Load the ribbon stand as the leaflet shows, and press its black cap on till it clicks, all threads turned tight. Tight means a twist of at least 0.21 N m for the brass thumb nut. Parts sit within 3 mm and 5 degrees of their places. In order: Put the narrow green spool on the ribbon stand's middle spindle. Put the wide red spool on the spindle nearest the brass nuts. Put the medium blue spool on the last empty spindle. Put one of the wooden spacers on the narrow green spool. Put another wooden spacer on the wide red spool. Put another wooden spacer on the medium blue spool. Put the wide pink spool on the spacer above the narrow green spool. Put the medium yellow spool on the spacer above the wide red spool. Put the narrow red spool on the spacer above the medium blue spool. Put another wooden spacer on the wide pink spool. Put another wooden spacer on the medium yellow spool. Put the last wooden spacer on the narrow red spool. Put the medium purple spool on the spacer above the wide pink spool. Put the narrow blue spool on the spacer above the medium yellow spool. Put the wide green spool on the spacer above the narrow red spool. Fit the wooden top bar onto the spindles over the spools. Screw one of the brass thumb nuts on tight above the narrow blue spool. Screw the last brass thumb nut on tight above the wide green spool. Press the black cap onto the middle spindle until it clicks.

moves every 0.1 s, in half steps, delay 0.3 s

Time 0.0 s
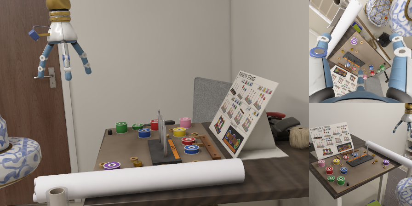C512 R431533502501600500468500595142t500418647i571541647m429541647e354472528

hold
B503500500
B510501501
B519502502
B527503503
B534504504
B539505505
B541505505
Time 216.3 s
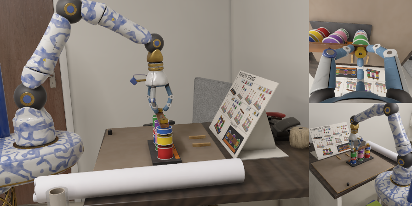C512 R499579575502600500527499596036t500474647i522513646m478513647e426483554

R500500500498398501500m504498500
R500500500500438500500t500502499i498499499m503499499
Ri497499499m502499499
Rt500501500i498499500
R500498500500500500500t500501500i499500500m502499499
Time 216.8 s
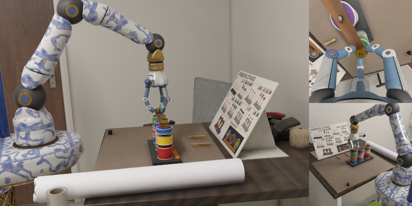C512 R499580575501600500428501569028t500479647i520511647m480511647e428484549

Rt500504499i495497498m506497498
R500500500500508500500t500505498i494497497m508496497
R500500500500544500500
R499500498502582499500i495498498m506496498
R499498498502598499500
R499498498502600499500i494498498
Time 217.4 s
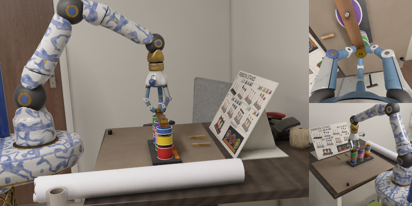C512 R499580575501600500427501568026t500480647i518510646m482511647e428484549

R500500500502600499500t500505498m507495497
R500500500502600499500m506495497
R500500500501600502500t500504498i495498498m505495497
R500498500503600500500t500503499m504496498
R500498500502600499500i495499498
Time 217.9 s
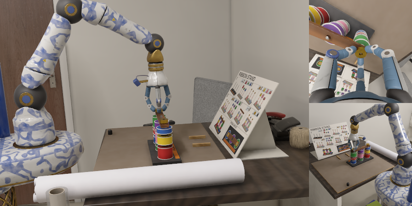C512 R499580575502600500516499599025t500480646i519510646m482511647e426483554

R500500500500600500500t500504499i493498498m505496498
R500500500502600499500m506495497
R500498500502602499500i494498498m505496497
R500500500502600499500i495499498m504496498
R500500500502594499500t500503499i496500499m503497499
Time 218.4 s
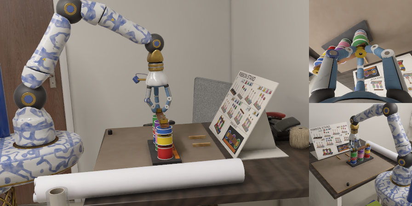C512 R499580575502600500586499551025t500480646i519510646m482511647e426483557

R499498498500558500500t500502499i497501499m502498499
hold
R502500499500502500500t500501499i497501499m502498499
Ri498500499m501498499
R500500500500504500500t500504499i494498498m504496498
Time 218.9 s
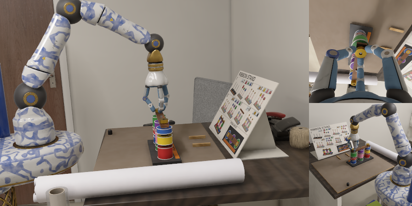C512 R499580575502600500596498471026t500480647i519510647m482510647e424483561

R500500500500528500500t500510496i488494494m511493494
R501500502502552499500t500517492i480489489m519488489
R501500502502562499500t500519490i477487486m523486486
R500498500500562500500
R500498500500556500500i479487487
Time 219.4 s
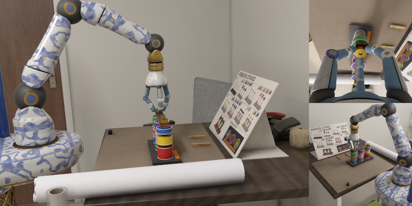C512 R499580575502600500592498462025t500480646i518511646m482510646e425483561

R500498500502546499500t500518491
R500498500502542499500
R500498500500542500500
R500498500500540500500
R500498500500540500500
